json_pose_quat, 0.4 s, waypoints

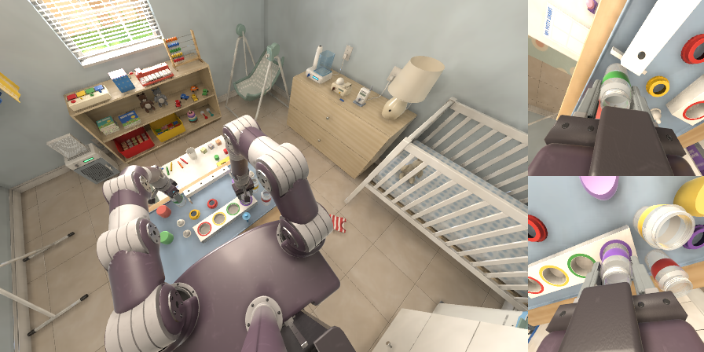R 396 -150 100, -1 0 -100, -4 -100 0, 52. L 577 170 89, 0 1 -100, -88 -48 -1, 52. Base. Camera 1 -37 936, 45 -26 -85, -50 -87 0
{"right": {"position": [0.396, -0.150, 0.100], "rotation": [0.000, 1.000, -0.019, -0.004], "gripper": 0.052}, "left": {"position": [0.577, 0.170, 0.089], "rotation": [0.003, -0.861, 0.509, 0.000], "gripper": 0.052}, "base": [0.000, 0.000, 0.000]}

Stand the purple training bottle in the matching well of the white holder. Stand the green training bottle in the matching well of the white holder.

{"right": {"position": [0.396, -0.150, 0.099], "rotation": [0.000, 1.000, -0.019, -0.005], "gripper": 0.066}, "left": {"position": [0.577, 0.170, 0.105], "gripper": 0.050}}
